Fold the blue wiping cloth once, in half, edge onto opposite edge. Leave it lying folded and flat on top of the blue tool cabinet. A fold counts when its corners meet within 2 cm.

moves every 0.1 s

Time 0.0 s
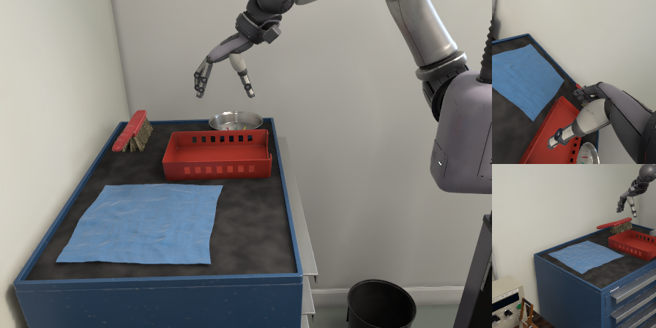C528 R486566449500600500401500510080t513490603i518589604m503590605r489590602e572519488

R501499499
Rm500499500
Ri498500500m500484499r500491501
Ri496500500m500463488r500464495
Ri496500500m501452468r502446473
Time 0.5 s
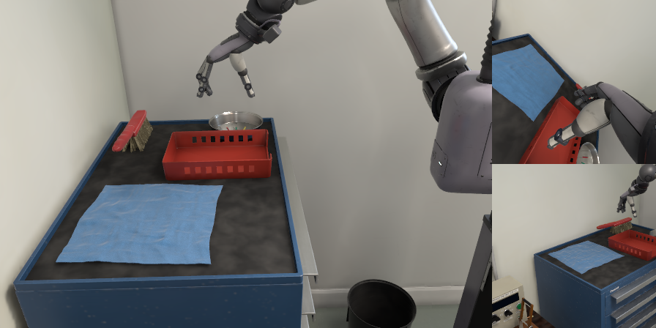C528 R486566449500600500401500510073t513490603i515589604m503563600r489567602e572519488

Ri497500500m502463463r502456456
Rm502483472r502479460
hold
Rm500499494
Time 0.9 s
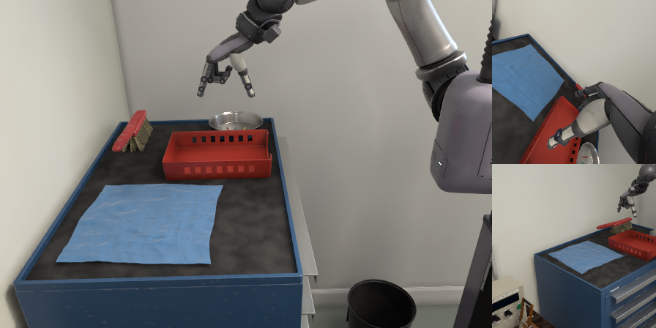C528 R486566449500600500401500510060t513490603i513589604m505536566r491534558e572519488

Rt500501500m500500496r500500497
R499500497t500508501i500492501
R497501493t500511498i500489497
R495502489500499500500t500514492i500487491
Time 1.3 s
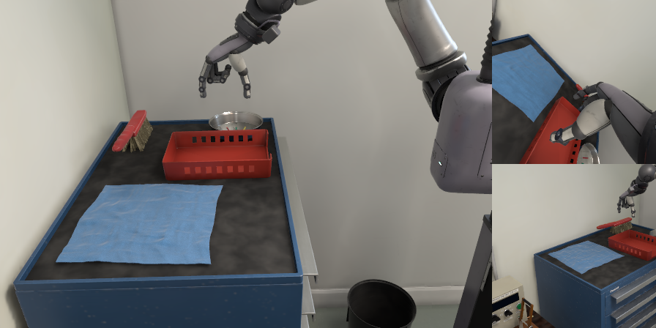C528 R485566448500600500401500510046t513499603i513579604m505537563r491534556e572519488

R493503485t500513487i500488487
R492505482t500510489i500490490
R490508480500499501500t500510493i500490495
R489513478500498501500t501510497i501490498
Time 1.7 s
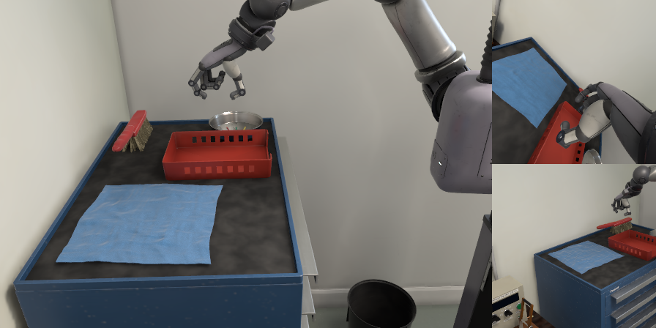C528 R482568442500600500400500509025t513513591i513565592m505537563r491534556e569520484

R489517476t501507499i501495500
R488521475i501495500
R488525474t500501500i500498500
R487529474500499500500
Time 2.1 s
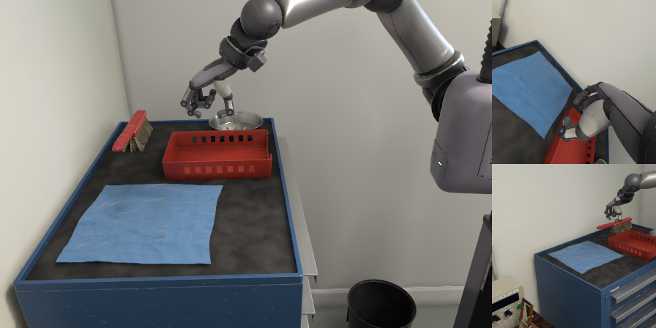C528 R478575434500600500400500508017t514518591i514559592m505537563r491534556e564524477

R488532475t500501500
R488534476500498501500t500500499i500498499
R489536478t500505499i501494498m500500498r500500498e484519483
R490537480t500502499i500498499m500500499r500500499e484520484
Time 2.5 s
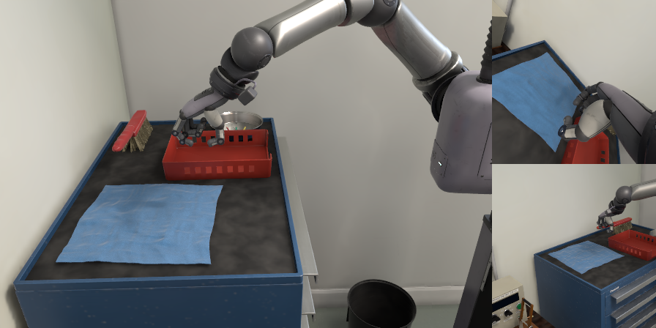C528 R474587427499600500400499506013t514520590i515556590m505537562r491534555e559529471

R492538482t500505499i500496499m500500498r500500498e485520485
R493537484500499501500t500499500i499503501m500500501r500500501
R494535486t500499501
R495532489500498501500t500498501
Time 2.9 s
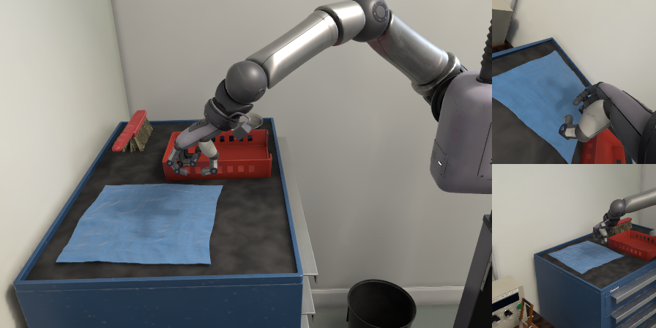C528 R471599422499600500400499505013t514521590i514558591m505536562r491534555e554536466

R497529492
R498526494
R499523496500499500500
R500520497
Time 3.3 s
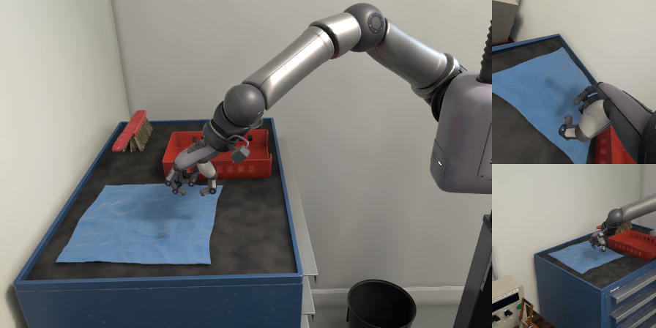C528 R470608420499600500400499504014t514520590i514558591m505537562r491534555e552540463

R500516498
R501511499
R501506500
hold
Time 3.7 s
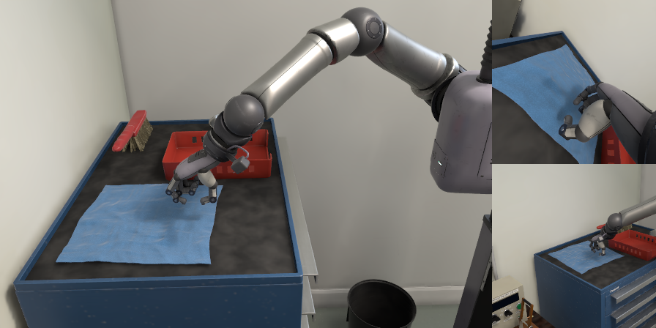C528 R470612420499600500400499503014t514520590i514558591m505537562r491534555e551542462

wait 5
R501498499
hold
hold
hold
R501500500
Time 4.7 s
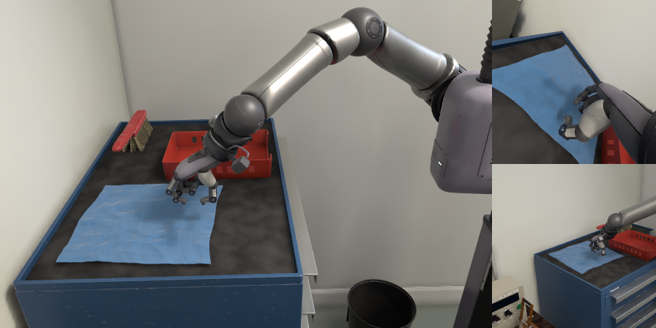C528 R470611420499600500400499504014t514520590i514558591m505537562r491534555e551542462

R501505500
R501510501
R501516501e495508502
R501519500e493510504
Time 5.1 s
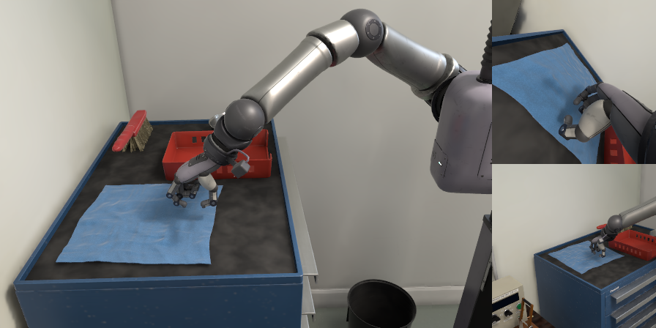C528 R470614420499600500400499504014t514520590i514558591m505537562r491534555e551543461

R501519500e493511504
R500517500
R500514500
R501511500
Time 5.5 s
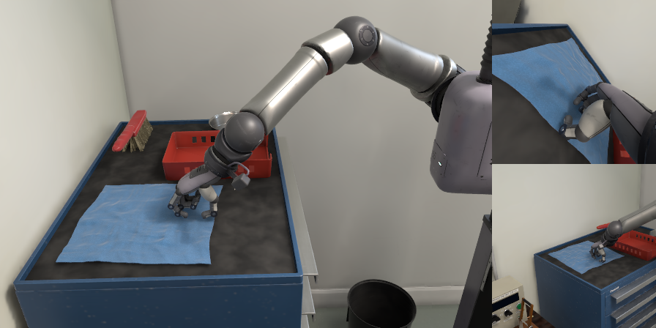C528 R470620420499600500400499503014t514520590i514558591m505537562r491534555e549546462

hold
hold
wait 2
R501502499
R501503499e497503502
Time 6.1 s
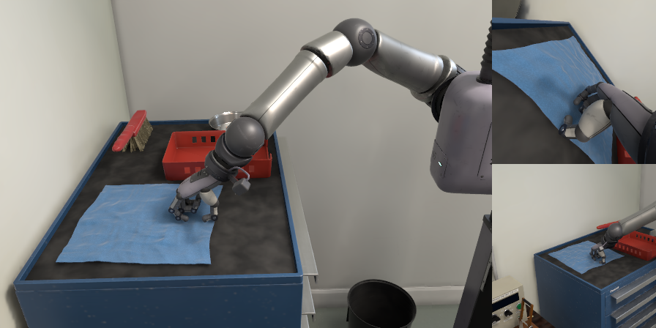C528 R470622420499600500400499504014t514521590i514558591m505537562r491534555e548547462

Rt500499500e497503503
R501503500
R500503500i500501501
hold
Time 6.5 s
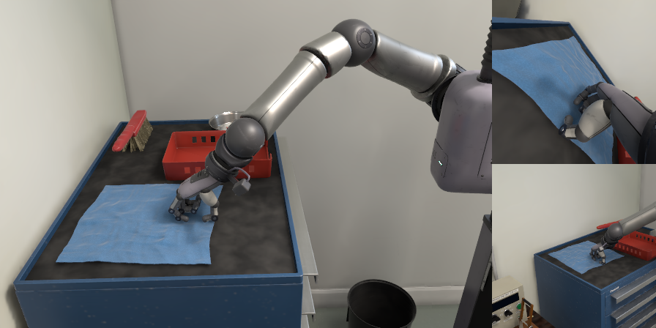C528 R470622420498600500400498503014t514520590i514558591m505537562r491534555e548547463

Rt501499501
hold
R503502499t501499502
R507501499
R514501499
R521502499e507487503
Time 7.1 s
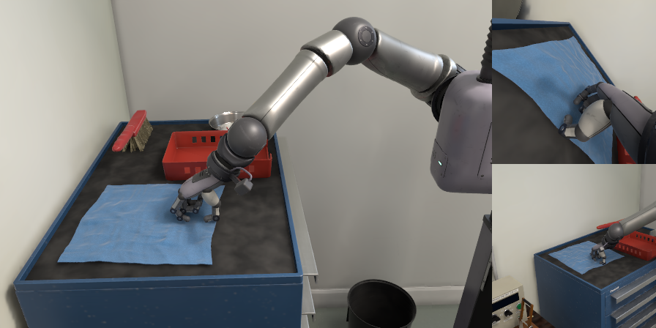C528 R471622420498600500400498503014t514521590i514559591m505537562r491534555e549546463

R527502498t500498501e508484504
R530502497e509483505
R532502497i499501501e509484505
R531502497t499497501e509485504
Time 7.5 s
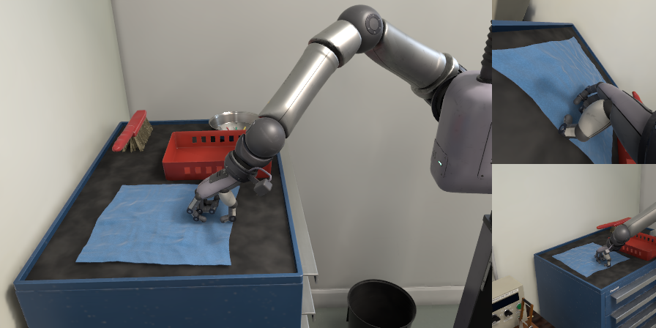C528 R480622419498600500400498504014t515521590i514559592m505537562r491534555e551540464

R528502497e509487502
R523502498e508489500
R517501498
R510500499
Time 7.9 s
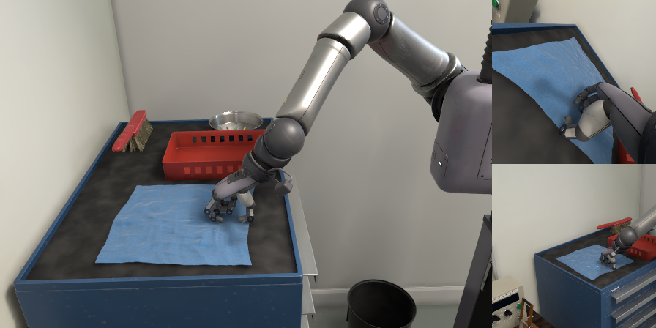C528 R488622418498600500400498504015t514520591i514559592m505537562r491534555e554536464

R505496499
R502490499t500498501
R501482499
R501476500t500501499i500499499
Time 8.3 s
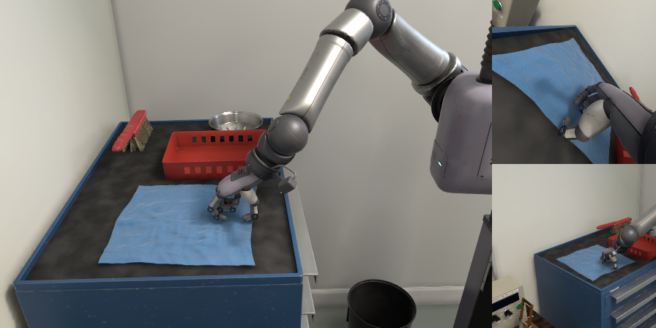C528 R489619418499600500400499503017t514518592i514560593m505537562r491534555e555535465

R501477500
R501484500
hold
hold
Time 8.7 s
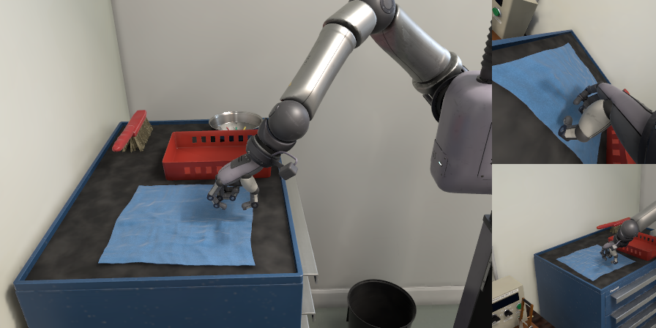C528 R489614418499600500400499503016t514519590i514559592m505537562r491534555e557532467

hold
hold
R504497511500500501500
R508495523e508487516
R514494539500500502500e514480526
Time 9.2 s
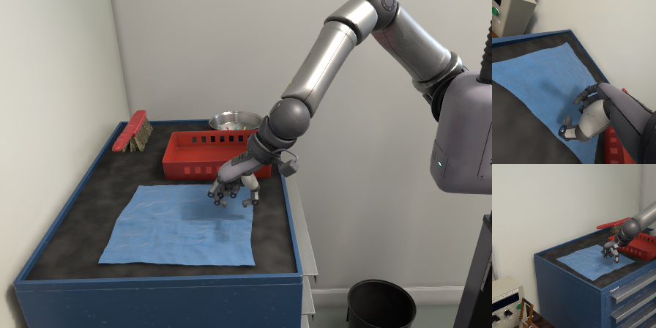C528 R490613421498600500400498504016t514519590i514559592m505537562r491534555e558531469

R518495550
R520498555
R519502555500500501500
R517507546500500501500
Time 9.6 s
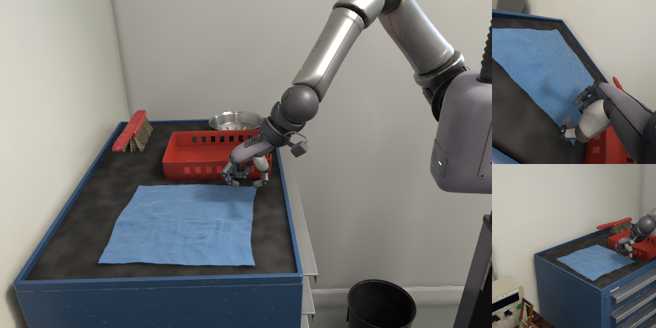C528 R495612438496600500400496503016t514519590i514559592m505537562r491534555e564523478

R513510535e510493516
R509508520
R504505509
hold
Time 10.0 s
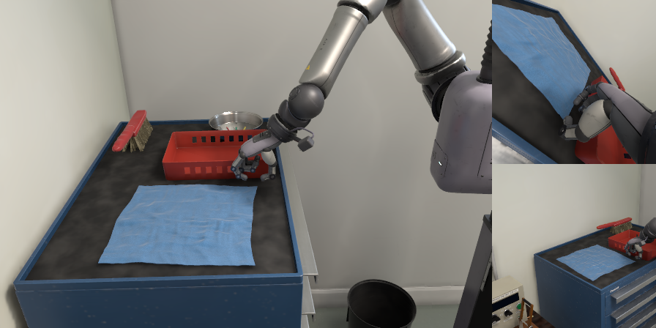C528 R499615447495600500400495503016t514519590i514559592m505537562r491534555e567522482

hold
hold
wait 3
R500500500500500501500
hold
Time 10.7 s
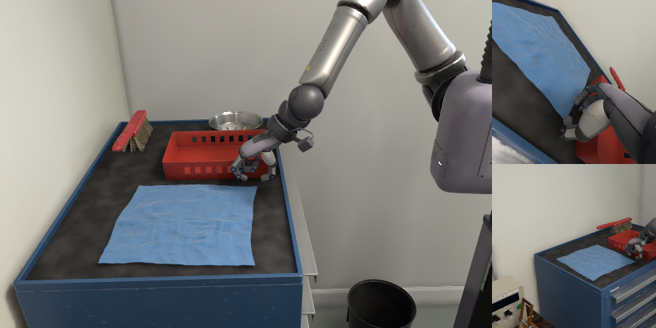C528 R499615447495600500400495503016t514519590i514559592m505537562r491534555e567522482

R500500500
hold
R500499499
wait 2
R500505498
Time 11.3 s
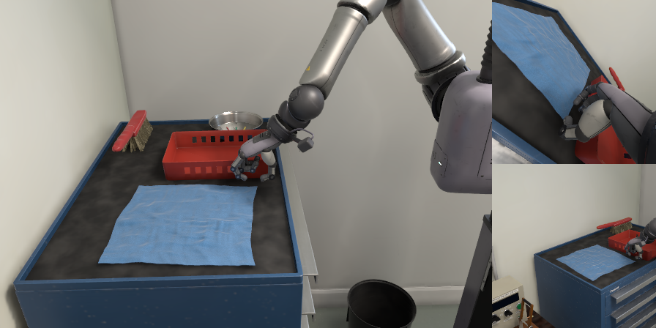C528 R498615447495600500400495503016t514519590i514559592m505537562r491534555e567522482

R501511496
R501516495
R501517496
R501515497
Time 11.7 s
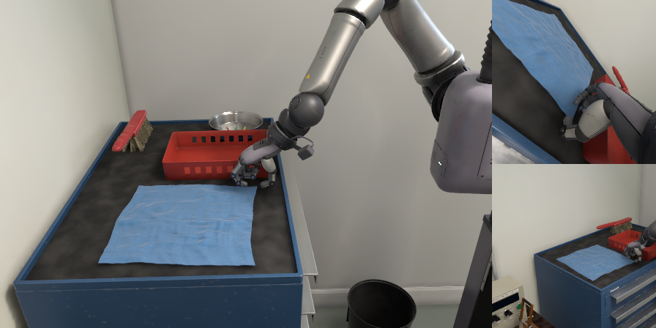C528 R498619446495600500400495503016t514519590i514559592m505537562r491534555e564524481

R500512499
R500507499
hold
Rt501501501
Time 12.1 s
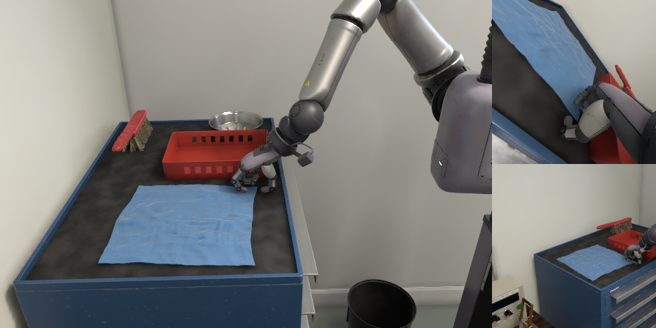C528 R499622446495600500400495504015t513520590i514559591m505537562r491534555e562525480

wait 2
R498502499t501504501i501495500
R496502500
R495502500t501504500i501495500
R494502500i500495500
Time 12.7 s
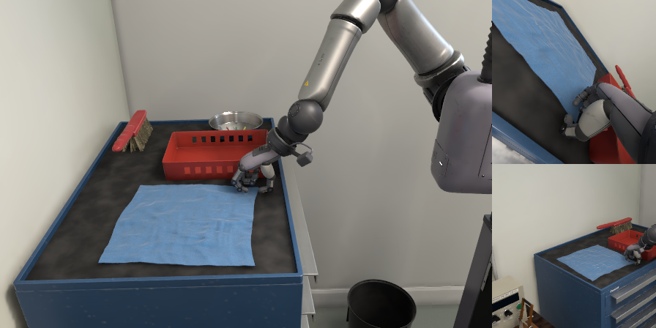C528 R498622446495600500400495503010t514522590i515554591m505537562r491534555e562525480

R494502500t500502500i500495500
R494502499t500502501i500496501
R494502499t500503501i500496501
R495502499t500504501i500496501
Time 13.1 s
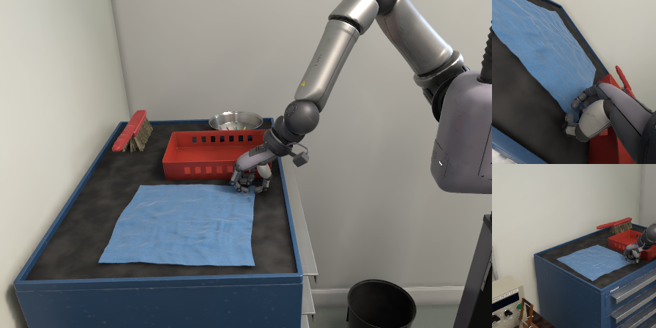C528 R496622446495600500400495503005t514525590i515548591m505537562r491534555e561526480

R496502500i500496500
Rt500504500i500496500
Rt500504500i500496500
R499501499t500504500i500496500
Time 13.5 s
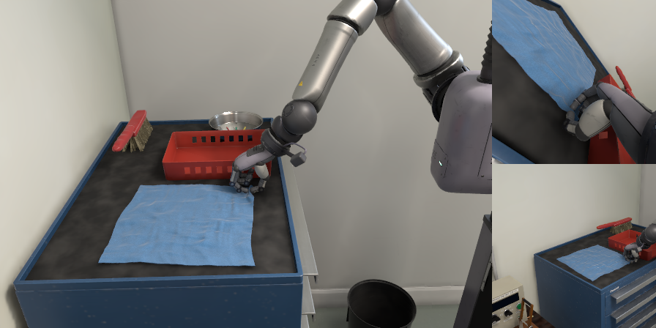C528 R495622446494600500400494503000t514529590i516543591m505536562r491534555e561526480

R497498497t500504501i500496500
R494494494t500505500i500501500
R489490490t500502499i500498499
R486487487t501505497i501495497m500500498r500500498
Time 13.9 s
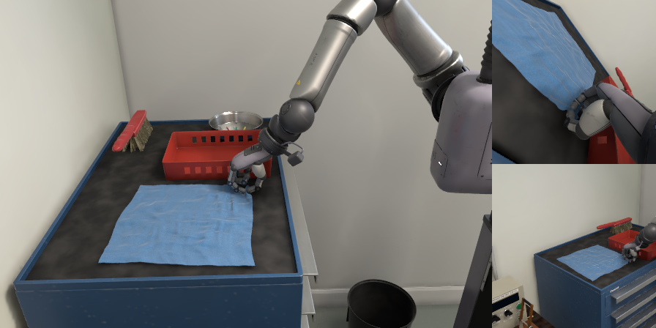C528 R493621444495600500400495503000t514531591i516544592m505537562r491534555e561526479

R482486482m500500497
R480487480i501494497r500500497
R484490484m500500497
Rr500500498
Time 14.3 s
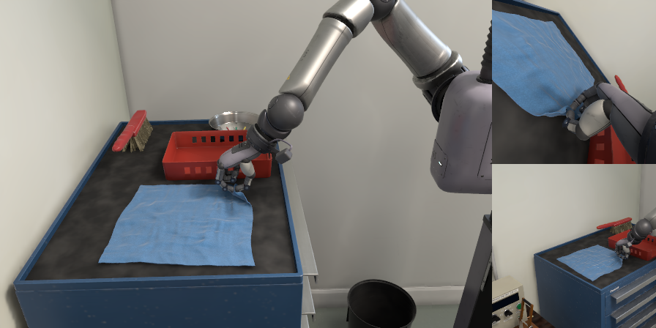C528 R487617439495600500400495503000t514530591i516542592m505537559r491534552e559528477

Rm500500497r500500498
Rr500500498
Rm500500497r500500498
Rr500501498
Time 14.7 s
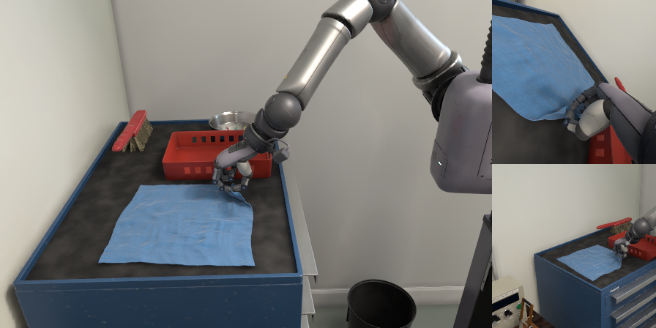C528 R486616438495600500400495503000t514530591i516542592m506537556r491534550e559529476

R496498496
R488496489500500502500m500501499
R479493481r500501499
R472491475499500503500
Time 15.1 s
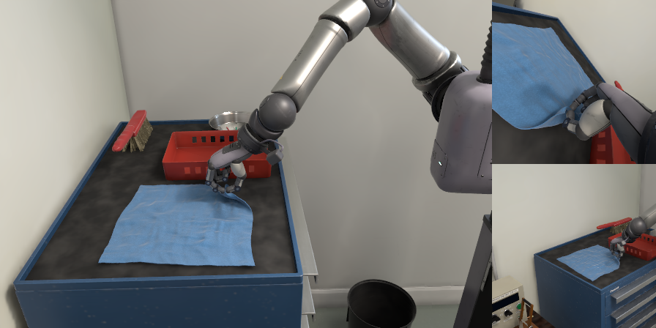C528 R482615435493600500400493503000t514530591i516542592m506538554r491535548e557530475

R467490472499500503500
R464490473499500504500
R462491475499500504500
R460492478499500504500
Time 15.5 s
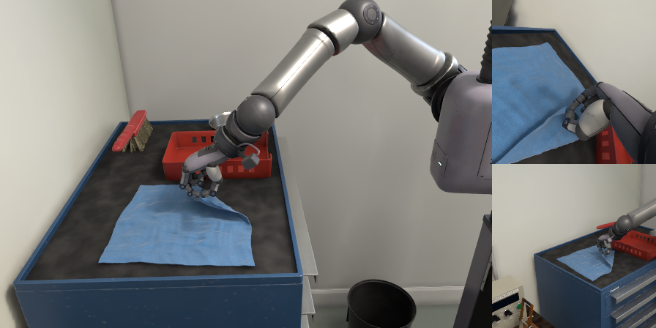C528 R470612426490599499401490504000t514530591i516542592m506538554r491536548e552538470

R458493484499500504500
R456494491499500504500
R457495503499500504500
R460496515499500504500
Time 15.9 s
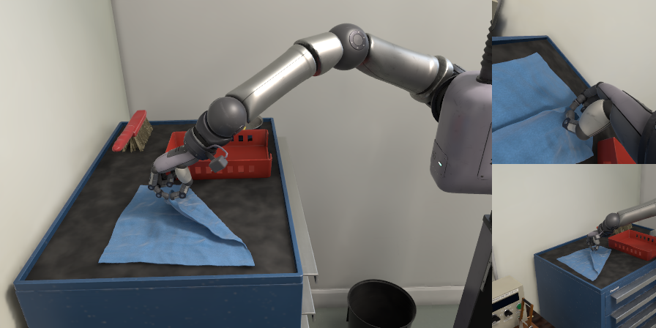C528 R456610424486599498401486504000t514530591i516542592m506538554r491536548e546550466

R466496527499500504500
R473497536499500504500e491516518
R479498541499500504500e494508525
R484500543499500504500e496503528
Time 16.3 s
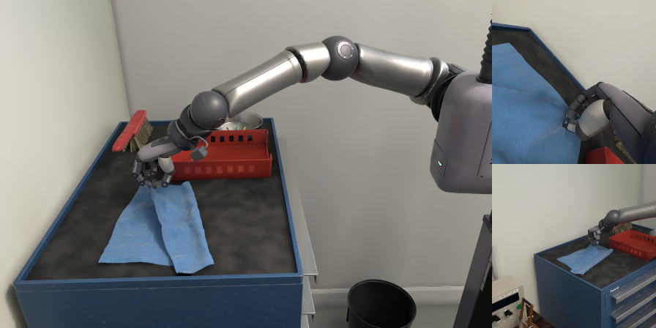C528 R446610435482598497402482504000t514530591i516542592m506538554r491536548e543556470

R488501541499500504500
R493502536
R496502527
hold
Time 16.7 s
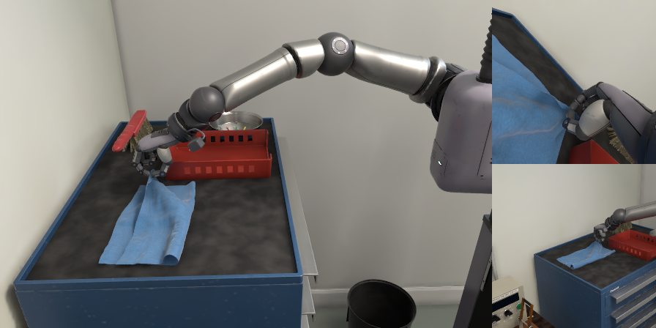C528 R443611447480598496402480504000t514530591i516542592m506538554r491536548e542556478

hold
R501499501
hold
hold
hold
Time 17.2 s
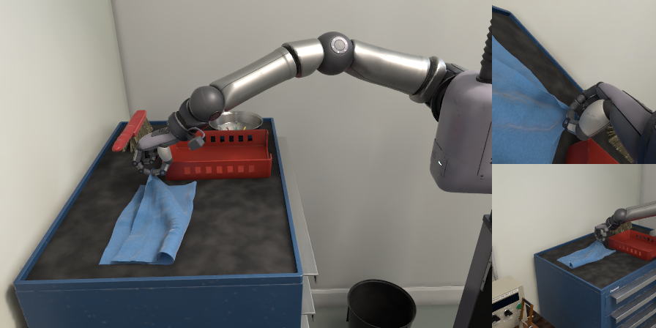C528 R443611448480598496402480504000t514530591i516542592m506538554r491536548e542556479

hold
hold
R502498499
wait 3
R502494500
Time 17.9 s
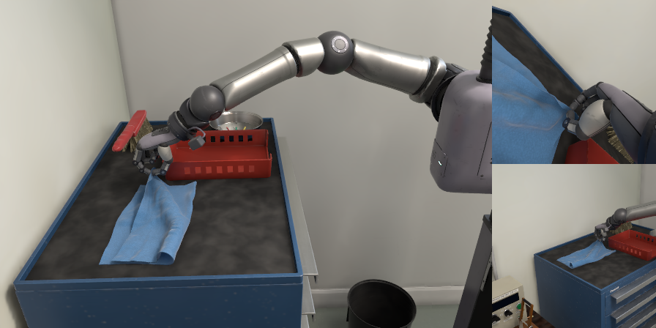C528 R443610448480598496402480504000t514530591i516542592m506538554r491536548e542555479

R503489501
R504485502
R504486502
R503490501
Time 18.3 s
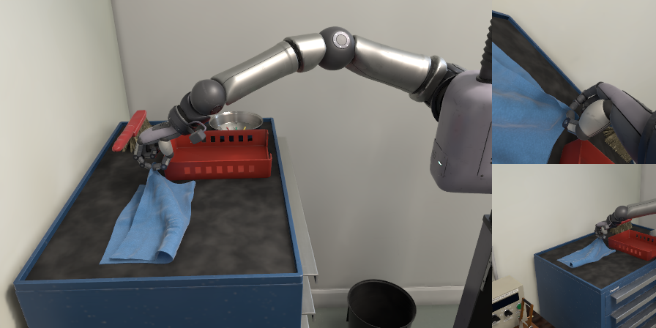C528 R444607448480598496402480504000t514530591i516542592m506538554r491536548e543553480

R502494500
hold
hold
hold
R497505501
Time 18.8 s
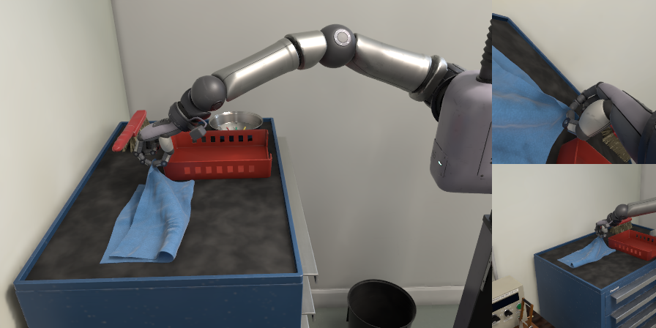C528 R444606448480598496402480504000t514530591i516542592m506538554r491536548e543552481

R493511503
R490518504
R489521504
R491523504
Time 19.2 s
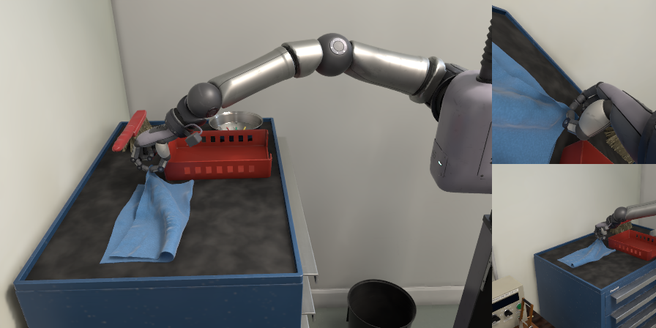C528 R442610450480598496402480504000t514530591i516542592m506538554r491536548e542558479

R493524503
R496521501
R498517500
R499510500
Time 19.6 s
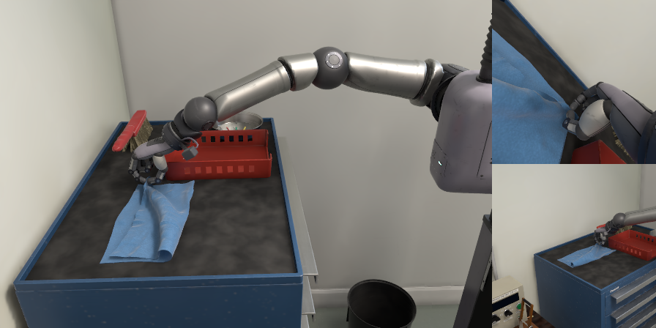C528 R439618450480598496402480504000t514530591i516542592m506538554r491536548e540564478

hold
hold
hold
R502499494
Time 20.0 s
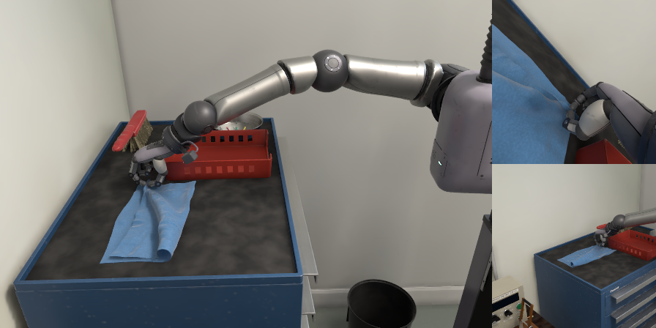C528 R439619451480598496402480504000t514530591i516542592m506538554r491536548e540565478

R503499489
R503499489
R502499493501500500500
hold
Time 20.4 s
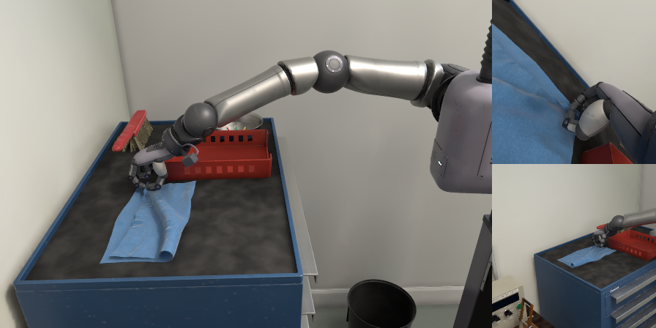C528 R440619448480598496402480504000t514530591i516542592m506538554r491536548e540565476

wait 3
Rt501504498i501497498
Rt500498499i499505499m500499503r500499503
Rt500492500i498513500m500499506r500499505
Rt500490500i498516500m500499507
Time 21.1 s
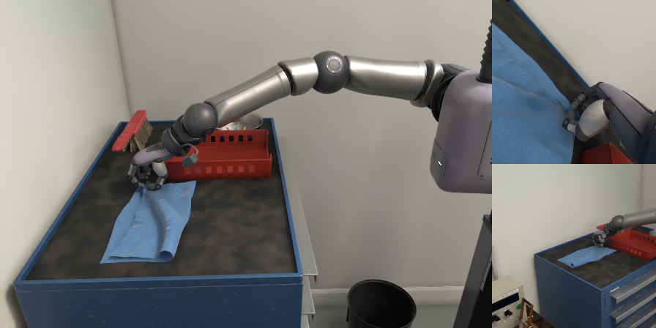C528 R440619448480598497402480504001t514528590i516547591m506537557r491535551e540565476

Rm500498504r500499505
Rm500500503
hold
hold
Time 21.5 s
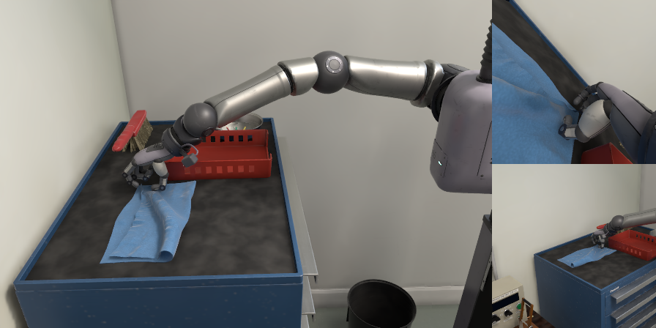C528 R440619448480598497402480504015t514520591i514559592m506536562r491534555e540565476

hold
R501498499
R501497499
R501495499
R500493499
R499491500
